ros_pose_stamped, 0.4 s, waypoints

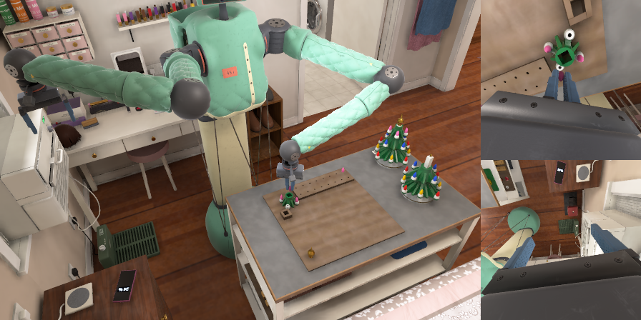R 290 -753 1393, 0 0 -100, 0 -100 0, 110. L 534 15 878, 0 0 -100, -66 -75 0, 11. Base. Camera 1425 -605 1977, -70 31 -65, 47 88 -9
right_pose: {position: {x: 0.2899, y: -0.7527, z: 1.3928}, orientation: {x: -1.000, y: 0.000, z: 0.001, w: 0.001}}
right_gripper: {position: 0.1100}
left_pose: {position: {x: 0.5336, y: 0.0146, z: 0.8779}, orientation: {x: -0.935, y: 0.355, z: -0.001, w: 0.000}}
left_gripper: {position: 0.0111}
base: {forward: 0.0000, left: 0.0000, turn_left: 0.000}

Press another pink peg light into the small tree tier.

right_pose: {position: {x: 0.2899, y: -0.7521, z: 1.3931}, orientation: {x: -1.000, y: 0.000, z: 0.001, w: 0.000}}
left_pose: {position: {x: 0.5333, y: 0.0169, z: 0.8776}, orientation: {x: -0.935, y: 0.354, z: -0.001, w: 0.000}}
left_gripper: {position: 0.0000}
